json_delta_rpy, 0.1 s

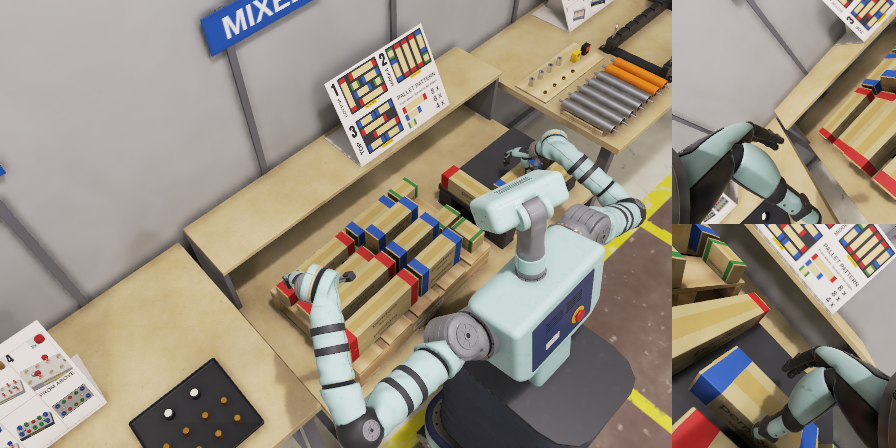R 428 -496 189, 0 1 -100, 100 -3 0, 70, tips 12 -2 105, 17 81 106, 4 80 105. L 396 398 496, 0 0 -100, -100 0 0, 81, tips 13 10 103, 18 -89 104, 3 -90 105. Base. Camera -234 722 1674, 50 -35 -80, -67 -74 -9

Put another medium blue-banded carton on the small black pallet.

{"right": {"position": {"x": 5.1, "y": 18.8, "z": 12.4}, "rotation": {"roll": 0.0, "pitch": 0.2, "yaw": 0.2}, "grip": 0.82}}
